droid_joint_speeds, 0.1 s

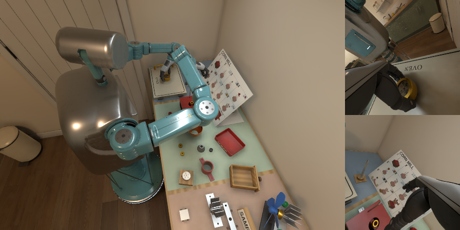R joints 98 10 -75 94 53 -99 76, 539 16 1041, 0 0 -100, 100 0 0, 96, tips 15 -12 123, 21 106 124, 4 106 125. L joints 82 35 -82 46 103 -109 -144, 502 341 830, 0 0 -100, 91 41 0, 56, tips 15 -9 125, 21 -79 126, 4 -79 126. Torso joints 263. Base. Camera 112 -544 1666, 25 53 -81, 88 -48 -4

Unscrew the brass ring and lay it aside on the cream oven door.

[0.00, 0.00, 0.00, 0.00, 0.00, 0.00, 0.00, 0.00, 0.000, 0.000, 0.000, 0.000, 0.000, 0.000, 0.000, 0.000, 0.000, -0.10, 0.16, 0.19, 0.09, 0.18, 0.20, 0.60, 0.49, -0.001, -0.051, -0.010, 0.000, -0.001, -0.010, 0.000, 0.025, -0.008, 0.000, 0.000, 0.000, 0.00]
